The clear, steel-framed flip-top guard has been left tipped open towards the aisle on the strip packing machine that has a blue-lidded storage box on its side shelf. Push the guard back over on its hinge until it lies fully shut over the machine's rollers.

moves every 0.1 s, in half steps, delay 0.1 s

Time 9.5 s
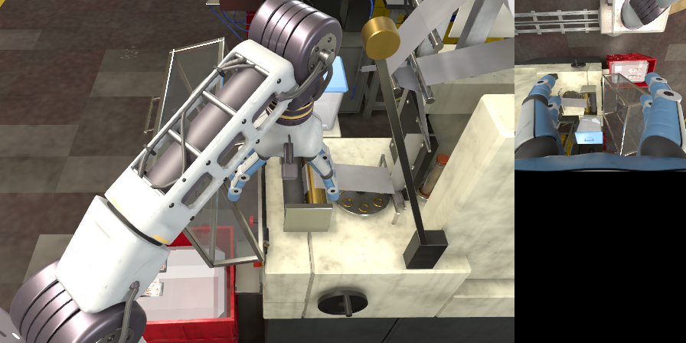C550 R510631351499600499400499500126t518426647i518574647m482574647r482426647e452615293

hold
R491504505499500498500t500504500i500496500m500496500r500504500
R477510512497500495500t500505500i500495500m500495500r500505500
R457516521497502490500
R443522528495502487500t500504500i500496500m500496500r500504500
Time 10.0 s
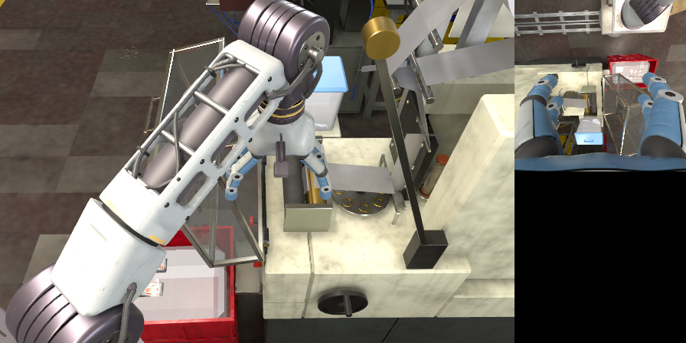C550 R507632353502600498400502500123t518430647i518569647m482569647r482431647e452616292

R426530535496500484500t500503500i500496500m500496500r500504500
R413536540497498481500t500503500i500496500m500496500r500504500
R402540541497496481500t500503500i500496500m500496500r500504500
R399544540498494483500t500503500i500496500m500496500r500504500
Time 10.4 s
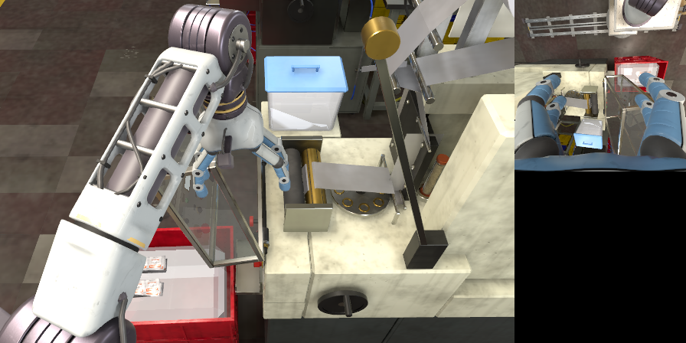C550 R492639360514599494401514499114t518434647i518564647m482564647r482436647e451616284

R397548541500492482500t500503500i500496500m500496500r500504500
R397548537500492482500t500503500i500496500m500496500r500504500
R398548539501492481500t500503500i500496500m500496500r500504500
R398550539500492479500t500503500i500496500m500496500r500504500
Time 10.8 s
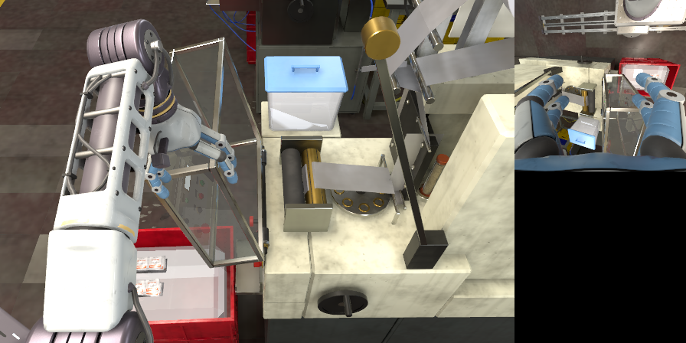C550 R472648369529596494404528494105t518439647i518560647m482560647r482440647e457617281

R397552537502492478500t500503500i500496500m500496500r500504500
R397556537503494476500t500503500i500496500m500496500r500504500
R399558536505494475500t500503500i500496500m500496500r500504500
R401560539506492474500t500503500i500496500m500496500r500504500
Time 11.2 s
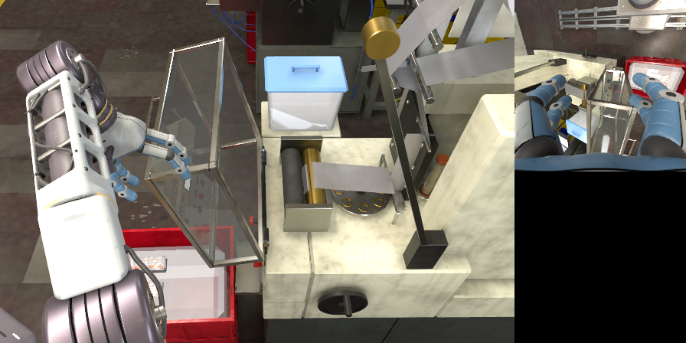C550 R449660377548588498413548489096t518443647i518555647m482555647r482445647e459615293

R404562540510492472500t500504500i500496500m500496500r500504500
R406564541513492468500t500504500i500496500m500496500r500504500
R411568545514492467500t500504500i500496500m500496500r500504500
R415570550517492468500t500503500i500496500m500496500r500504500
